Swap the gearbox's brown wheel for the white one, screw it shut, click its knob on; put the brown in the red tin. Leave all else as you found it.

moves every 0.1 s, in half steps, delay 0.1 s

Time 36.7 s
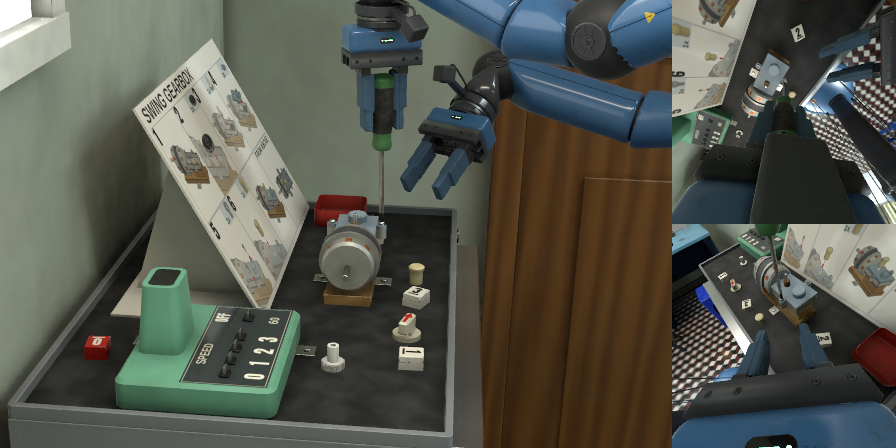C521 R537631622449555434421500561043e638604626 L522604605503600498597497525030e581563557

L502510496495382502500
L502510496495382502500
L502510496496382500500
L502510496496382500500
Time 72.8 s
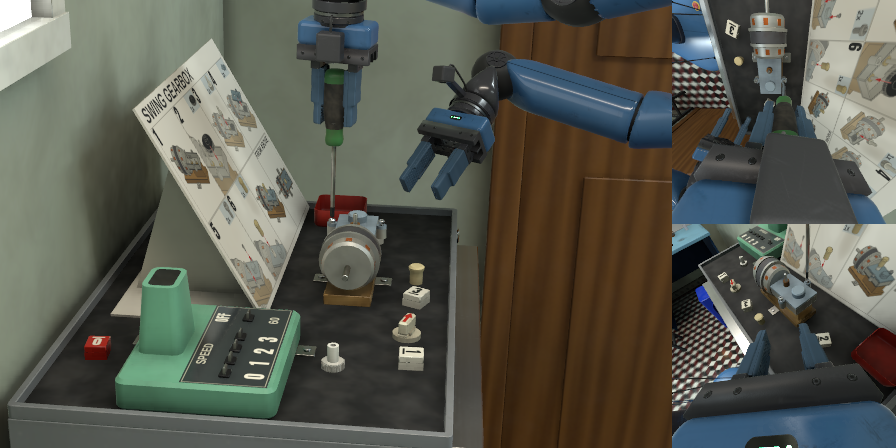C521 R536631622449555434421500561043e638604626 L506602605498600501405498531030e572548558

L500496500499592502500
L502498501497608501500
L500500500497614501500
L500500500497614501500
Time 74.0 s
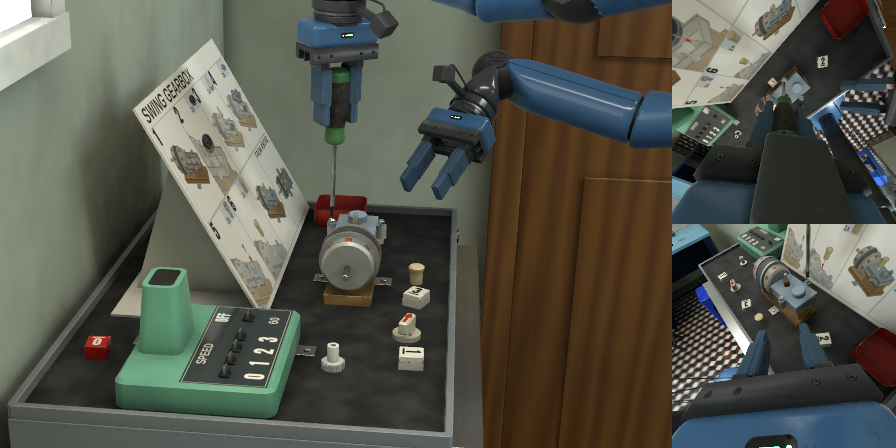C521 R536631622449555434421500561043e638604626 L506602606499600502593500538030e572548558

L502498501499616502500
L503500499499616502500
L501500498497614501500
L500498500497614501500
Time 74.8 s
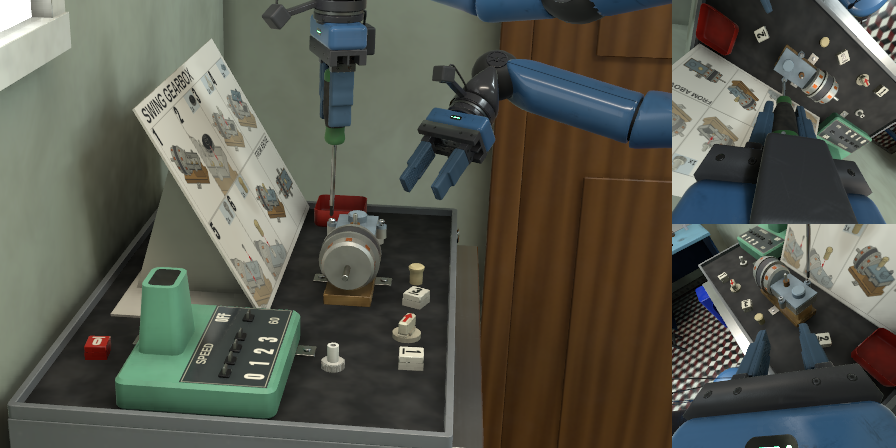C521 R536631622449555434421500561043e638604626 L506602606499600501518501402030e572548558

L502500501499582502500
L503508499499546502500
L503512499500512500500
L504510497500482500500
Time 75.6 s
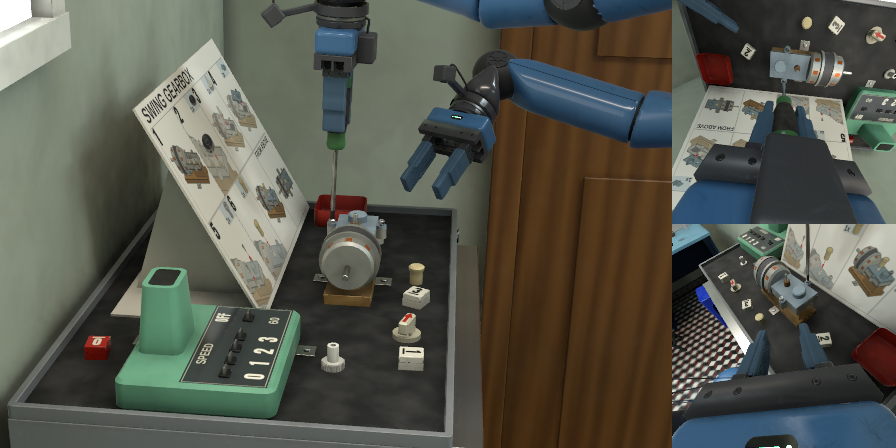C521 R537631622449555434421500561043e638604626 L507604605498600501490501400030e573550558

L501510498502384496500
L503510499502382496500
L501510498502384496500
L501510498502384496500
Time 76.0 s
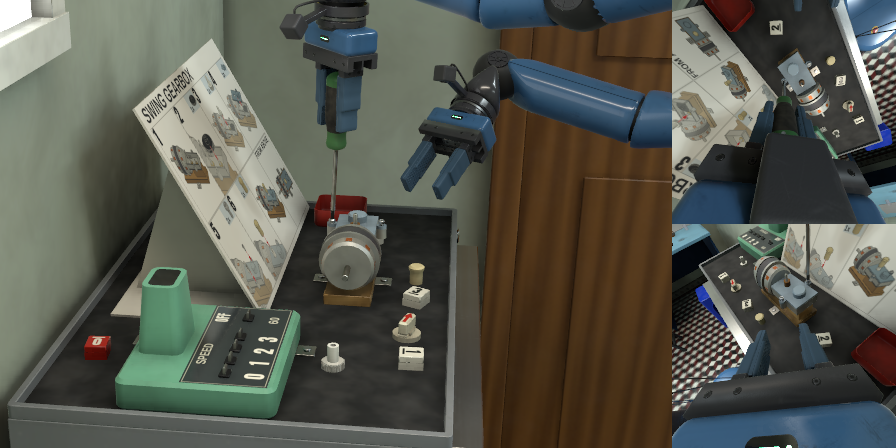C521 R537631622449555434421500561043e638604626 L507604605498600502569503428030e573550558

L501510498502382496500
L501510498501382498500
L501510498501384498500
L501510498502384496500
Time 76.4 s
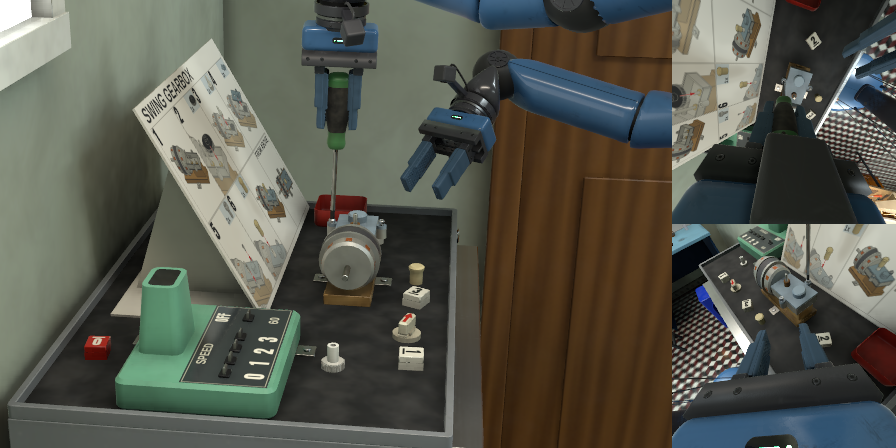C521 R537631622449555434421500561043e638604626 L507604605498600502600502508030e573550558

L501510498502382496500
L502510496502382496500
L502510496502382496500
L502510496500382496500
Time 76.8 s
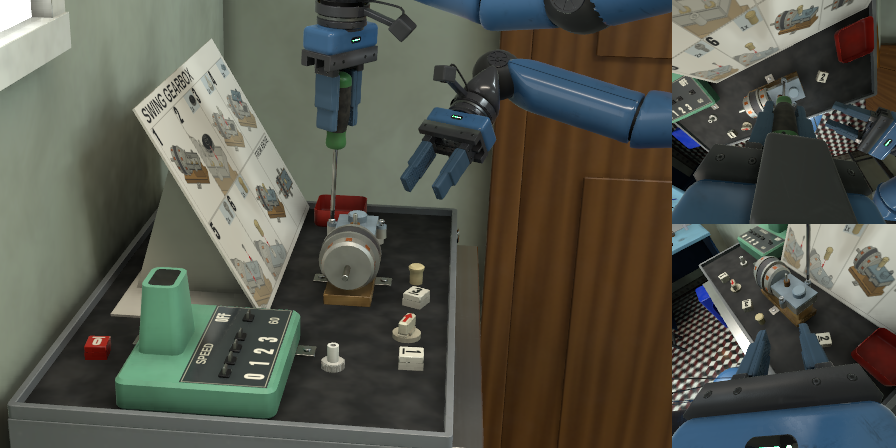C521 R537631622449555434421500561043e638604626 L507604605497600502556500583030e573551558

L502510496500384496500
L502510496500384496500
L502510496502382496500
L502510496502382496500
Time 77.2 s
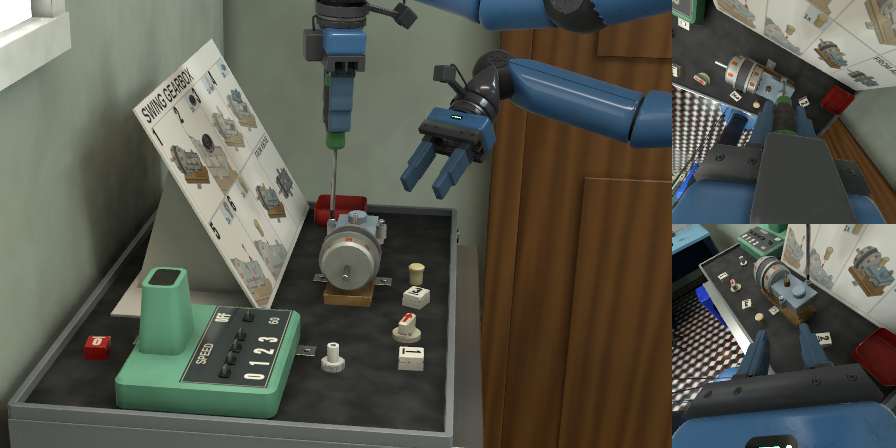C521 R537631622449555434421500561043e638604626 L507604605497600502471497596030e573550558

L502510496500384496500
L501508498500398496500
L503506499499418497500
L503506499499452497500
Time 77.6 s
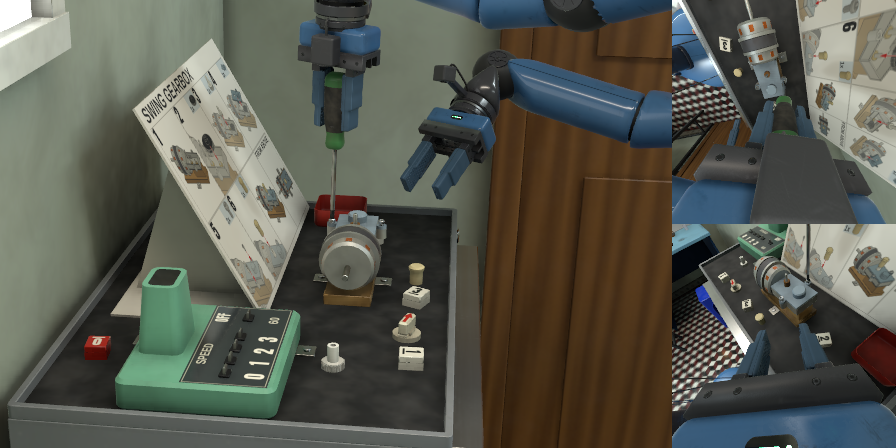C521 R537631622449555434421500561043e638604626 L507604605497600502413497549030e573550558

L501506498499482497500
hold
L504506497
hold
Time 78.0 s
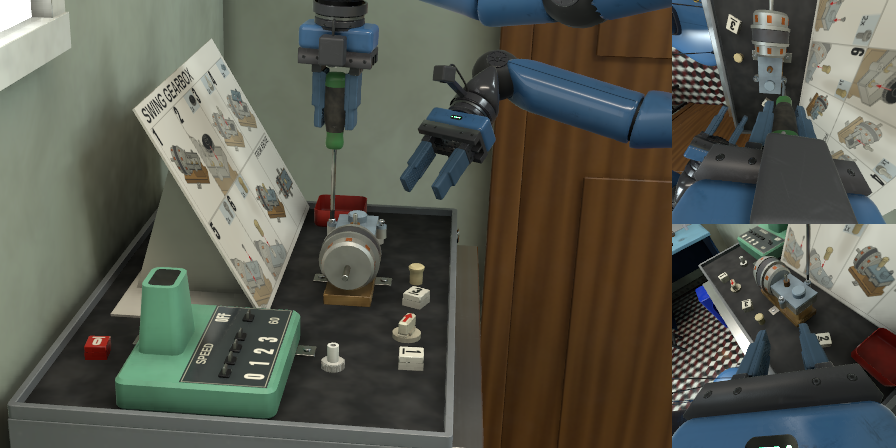C521 R537631622449555434421500561043e638604626 L506604605498600501402498522030e573549558

hold
L500496500498504499500
L500488500498510499500
L500488500500522500500
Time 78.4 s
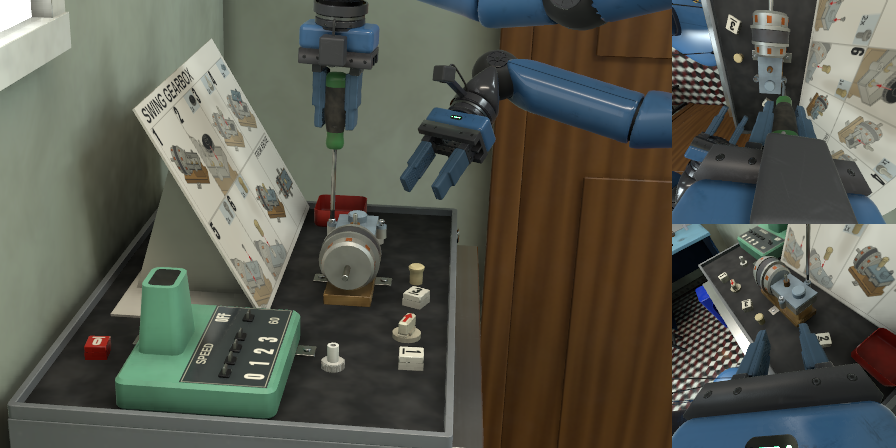C521 R536631622449555434421500561043e638604626 L507604606498600501403498523030e573549558

L500494500500538500500
L501498498498566499500
L500496500499592502500
L500498500499608502500
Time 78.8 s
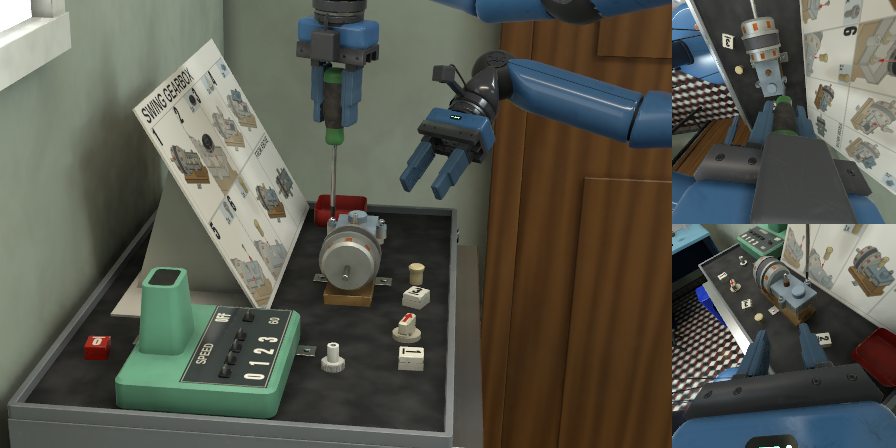C521 R536631622449555434421500561043e638604626 L506602605499600501415498553030e572548558

L500500500497614501500
L500498500497614501500
L500498500499614502500
L502498501499614502500
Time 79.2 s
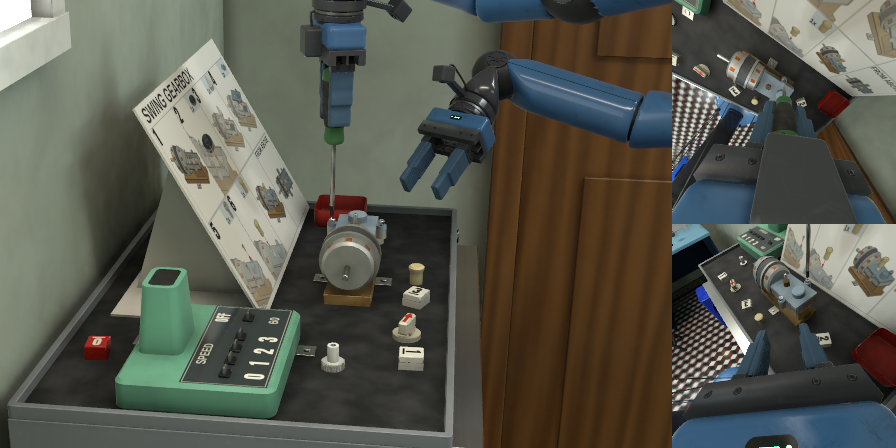C521 R536631622449555434421500561043e638604626 L506602606498600501473498596030e572548558

L502498501497616501500
L500498500497616501500
L500498500497614501500
L501500498497616501500
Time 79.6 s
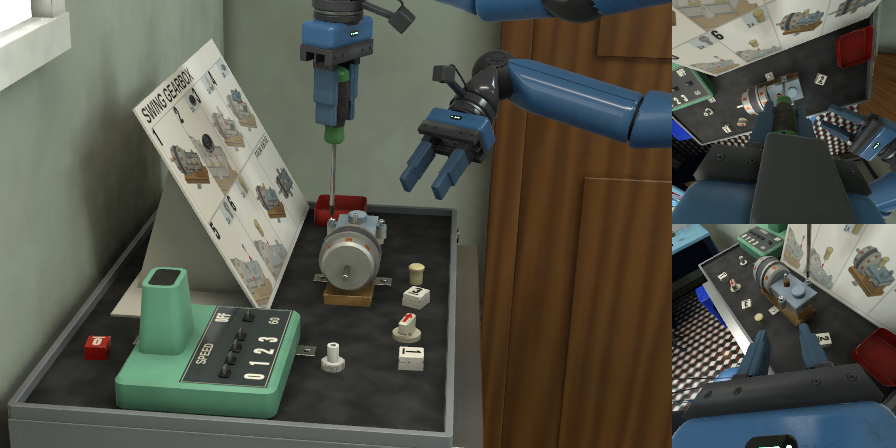C521 R536631622449555434421500561043e638604626 L506602606499600501567500574030e572548558

L503500499499616502500
L503500499499614502500
L500498500497614501500
L500498500497616501500
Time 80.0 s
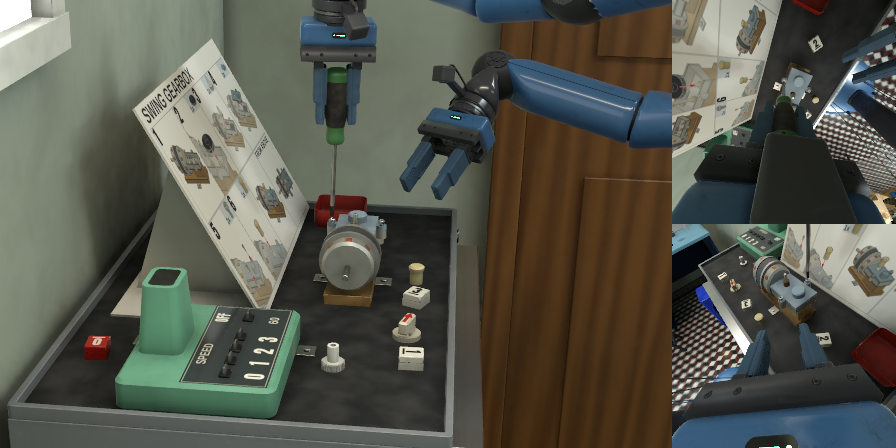C521 R536631622449555434421500561043e638604626 L506602606499600502600501506030e572548558

L502498501499616502500
L502500501499616502500
L500498500499614502500
L501498498499614502500
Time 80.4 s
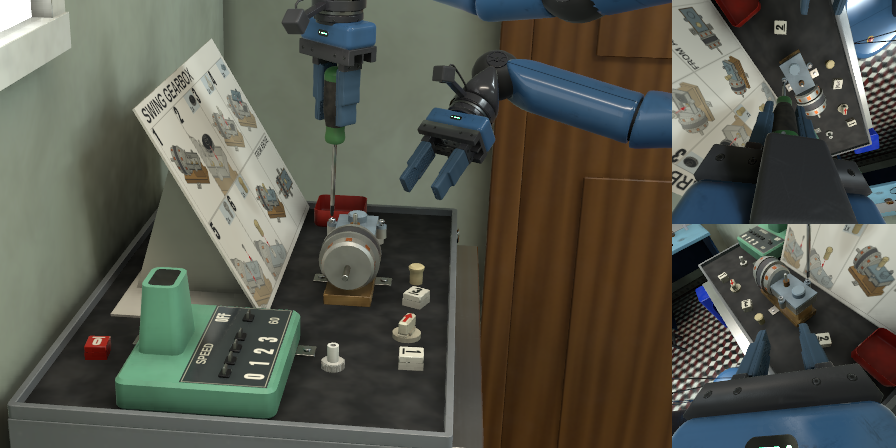C521 R536631622449555434421500561043e638604626 L506602606499600501558502419030e572548558

L501500498498614504500
L500500500497600501500
L500500500497582501500
L501506498499548502500
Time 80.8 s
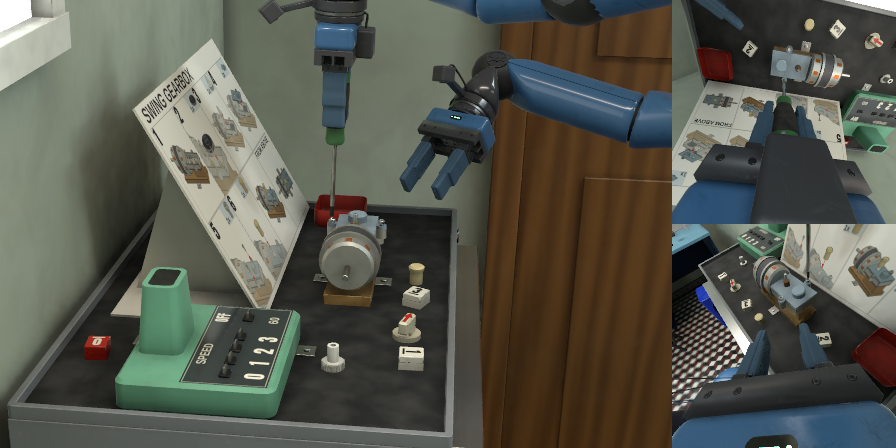C521 R536631622449555434421500561043e638604626 L506602606499600501479501402030e572548558

L504514497500512500500
L503510499500480500500
L504510497500456500500
L504510497501428498500
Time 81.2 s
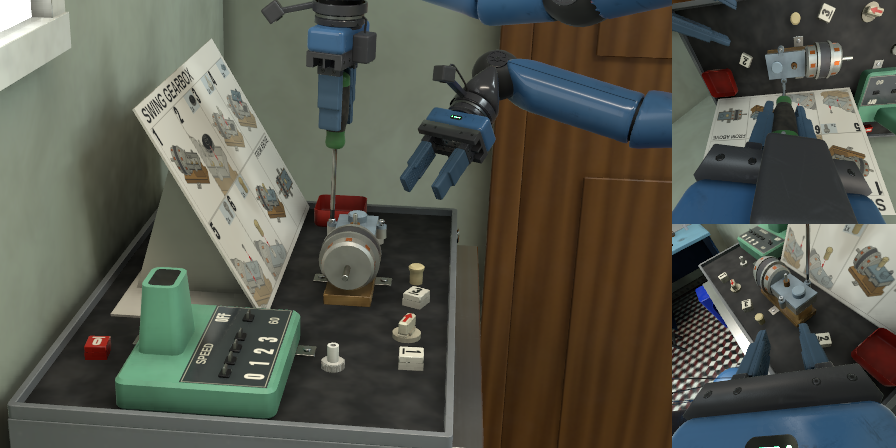C521 R537631622449555434421500561043e638604626 L507603606498600501465500406030e573549558

L502510496502404496500
L501510498502390496500
L503510499502384496500
L503510499501382498500
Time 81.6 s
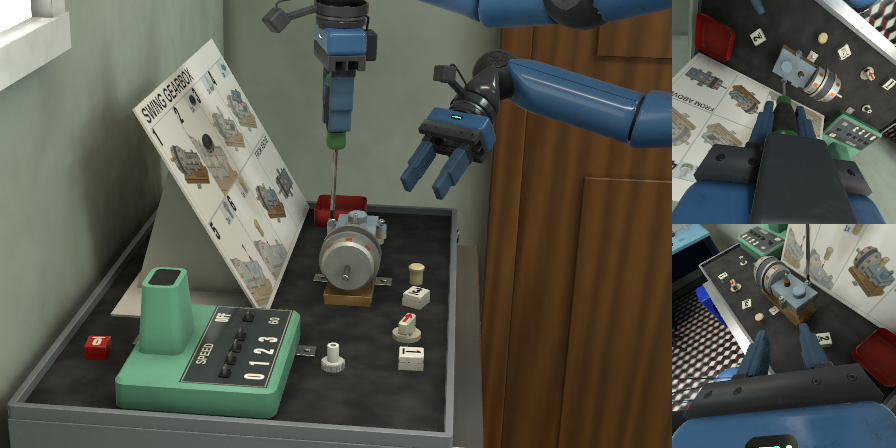C521 R537631622449555434421500561043e638604626 L507604605498600502520502402030e573549558

L501510498501384498500
L501510498502384496500
L501510498502382496500
L501510498502382496500
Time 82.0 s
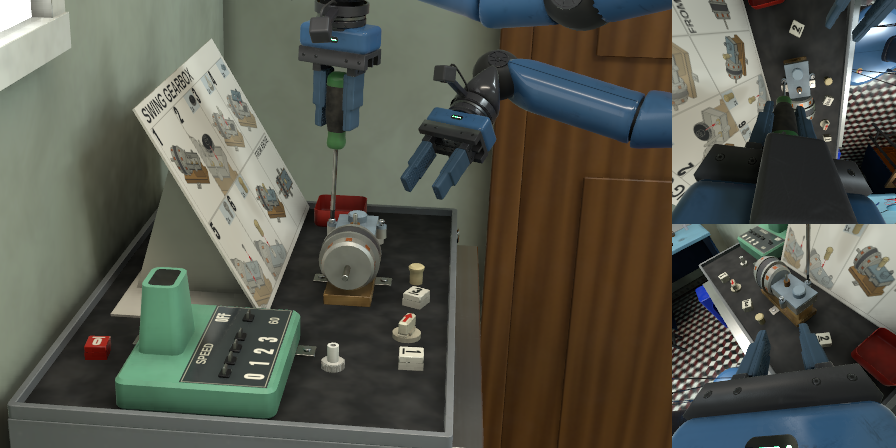C521 R537631622449555434421500561043e638604626 L507604605498600502589503454030e573550558

L502510496502382496500
L502510496501382498500
L501510498501382498500
L501510498502382496500
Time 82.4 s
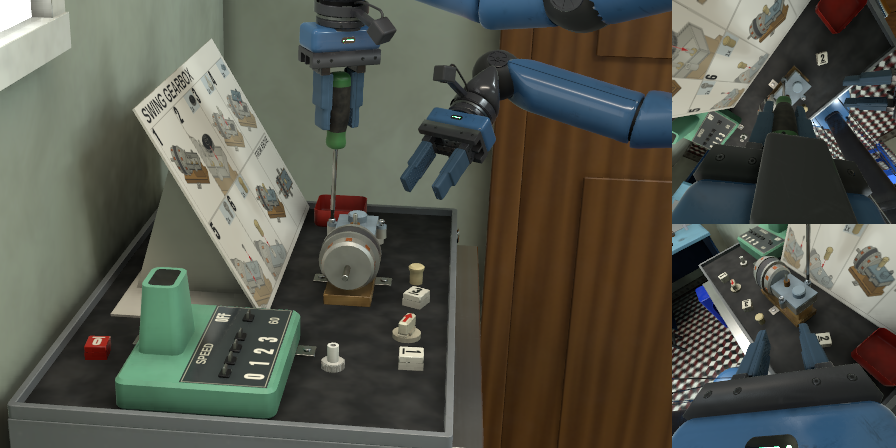C521 R537631622449555434421500561043e638604626 L507604605498600502586501550030e573550558

L502510496502382496500
L502510496502384496500
L502510496500384496500
L502510496500382496500
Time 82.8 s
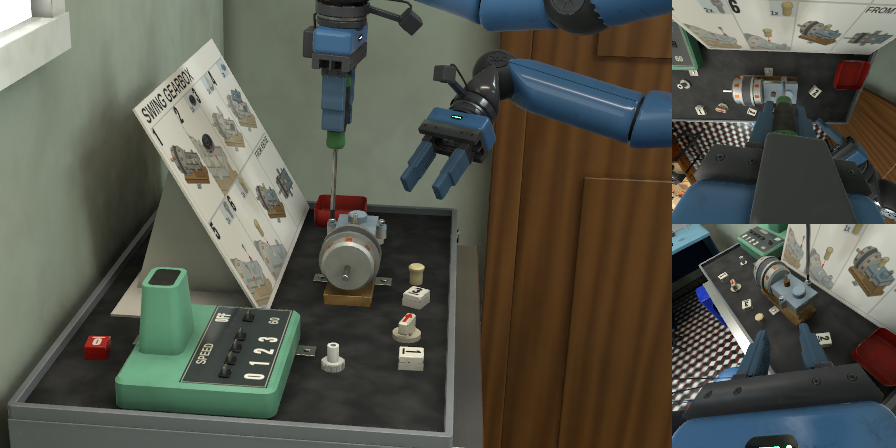C521 R537631622449555434421500561043e638604626 L507604605497600502515498599030e573551558

L502510496502382496500
L502510496502382496500
L502510496500384496500
L501508498500398496500
